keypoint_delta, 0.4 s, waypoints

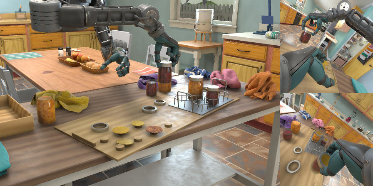R 106 249 1199, -1 100 1, 85 0 53, 49, tips 15 16 124, 24 80 125, 5 79 125, -10 43 55. L -122 283 1255, -53 37 -77, -82 1 57, 71, tips 15 -4 124, 21 -89 126, 4 -89 125, -13 -90 122. Base. Camera 496, 0 30 95, 100 -1 0

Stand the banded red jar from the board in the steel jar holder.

R586499545511500515494499484t502535489i498480496m500483495r500500500 L500500500505500497497500502t500500500i500500500m500500499r500500500 B500500500
